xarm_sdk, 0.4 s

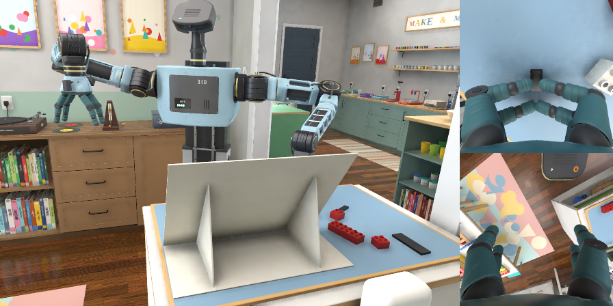R 426 -280 273, 0 0 -100, 0 100 0, 112, tips 19 -66 131, 19 66 131, -19 66 131, -19 -66 131. L 307 423 5, 0 0 -100, 100 8 0, 6, tips 19 11 109, 19 -11 109, -19 -7 108, -19 6 108. Base. Camera 1323 350 460, -95 -16 -27, -17 98 3
right.set_servo_cartesian([425.9, -279.5, 272.9, -180.0, -0.1, 180.0])
right.set_gripper_position(850)
right.move_thumb(18.6, -65.9, 131.2)
right.move_index(18.6, 65.7, 131.2)
right.move_middle(-18.6, 65.7, 131.2)
right.move_ring(-18.6, -65.7, 131.2)
left.set_servo_cartesian([306.8, 422.8, 5.4, -179.9, -0.2, 94.7])
left.set_gripper_position(43)
left.move_thumb(18.6, 10.7, 108.7)
left.move_index(18.6, -11.1, 108.6)
left.move_middle(-18.6, -7.0, 108.1)
left.move_ring(-18.6, 5.9, 108.4)
base.move(0.0, 0.0, 0.0)

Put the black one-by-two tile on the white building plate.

right.set_servo_cartesian([426.3, -279.3, 272.8, -180.0, -0.1, 180.0])
left.set_servo_cartesian([306.2, 423.0, 19.6, -179.9, -0.1, 94.8])
left.set_gripper_position(0)
left.move_thumb(18.6, 7.5, 106.8)
left.move_index(18.6, -6.3, 105.7)
left.move_middle(-18.6, -3.0, 106.1)
left.move_ring(-18.6, 2.1, 105.7)
